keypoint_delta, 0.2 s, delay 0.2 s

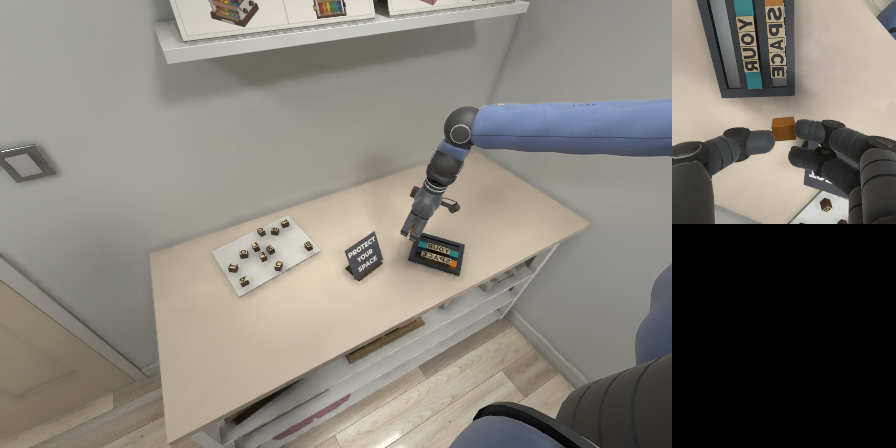R 234 678 661, -14 99 9, -49 1 -87, 16, tips 0 -21 159, 15 19 161, -15 16 159. Camera 808, 0 70 71, 100 0 0

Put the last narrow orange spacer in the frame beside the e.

R530566496497500489509501515t500503499i500494497m500500500
